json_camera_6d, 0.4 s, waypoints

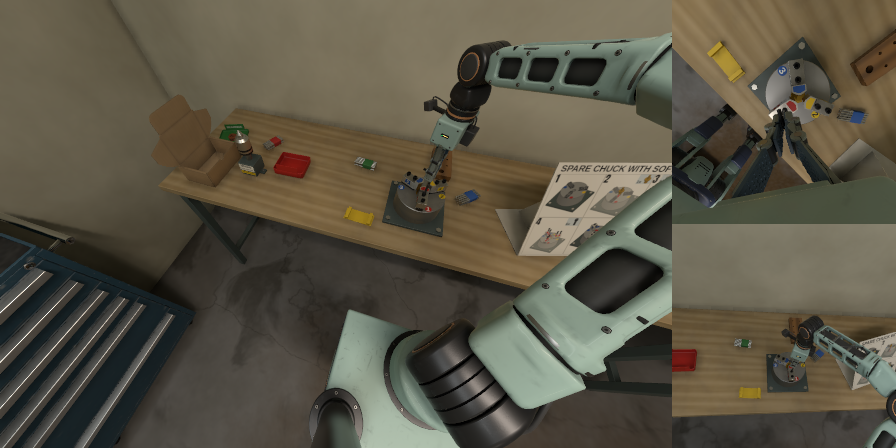R 279 -147 656, 0 55 84, 66 -63 41, 5. Base. Camera 1517, 0 -55 -84
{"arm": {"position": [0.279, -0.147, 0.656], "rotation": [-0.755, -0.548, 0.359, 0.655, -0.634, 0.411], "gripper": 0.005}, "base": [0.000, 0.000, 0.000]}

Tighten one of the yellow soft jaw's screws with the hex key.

{"arm": {"position": [0.278, -0.154, 0.644], "rotation": [-0.788, -0.516, 0.336, 0.616, -0.662, 0.426], "gripper": 0.000}, "base": [0.000, 0.000, 0.000]}
